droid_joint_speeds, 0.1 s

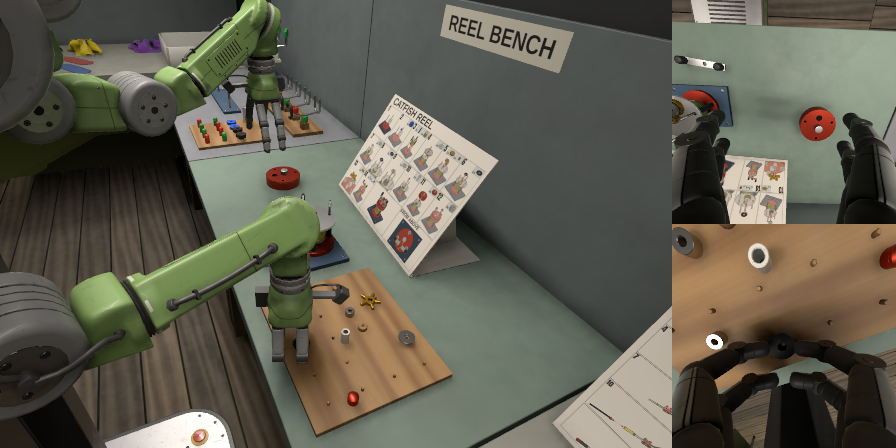R joints -19 -51 71 74 142 115 -89, 336 -111 21, 0 0 -100, -36 -93 0, 23, tips 19 -21 131, 18 18 131, -18 13 128, -18 -14 128. L joints 26 -18 82 54 106 164 -9, 444 373 199, 0 0 -100, -1 100 0, 126, tips 18 74 147, 18 -74 147, -18 -74 147, -18 74 147. Torso joints 773. Base. Camera 191 -527 588, 38 73 -57, 90 -42 6

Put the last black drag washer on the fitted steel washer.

[-0.17, 0.02, 0.30, -0.03, -0.26, 0.46, 0.00, 0.94, 0.000, 0.000, 0.000, 0.000, 0.000, 0.000, 0.000, 0.000, 0.000, 0.000, 0.000, 0.000, 0.00, 0.01, -0.01, 0.00, 0.00, 0.00, 0.00, 0.00, 0.000, 0.000, 0.000, 0.000, 0.000, 0.000, 0.000, 0.000, 0.000, 0.000, 0.000, 0.000, 0.000, 0.000, 0.000, 0.00]
